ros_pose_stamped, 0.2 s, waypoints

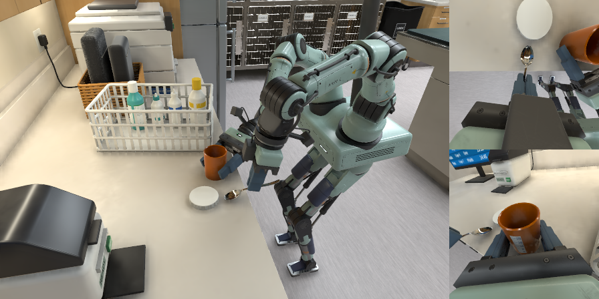R 506 338 27, 80 51 -33, 54 -84 1, 60. L 430 449 50, 16 -9 -98, -16 -99 6, 6. Camera 602 943 489, -17 -82 -55, -98 20 1
right_pose: {position: {x: 0.5060, y: 0.3377, z: 0.0274}, orientation: {x: -0.780, y: -0.235, z: -0.557, w: 0.158}}
right_gripper: {position: 0.0597}
left_pose: {position: {x: 0.4299, y: 0.4492, z: 0.0497}, orientation: {x: 0.993, y: -0.077, z: 0.085, w: 0.038}}
left_gripper: {position: 0.0057}

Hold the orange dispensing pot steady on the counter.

right_pose: {position: {x: 0.5060, y: 0.3378, z: 0.0266}, orientation: {x: -0.781, y: -0.236, z: -0.556, w: 0.158}}
right_gripper: {position: 0.0497}
left_pose: {position: {x: 0.4278, y: 0.4495, z: 0.0497}, orientation: {x: 0.993, y: -0.077, z: 0.085, w: 0.038}}
left_gripper: {position: 0.0000}
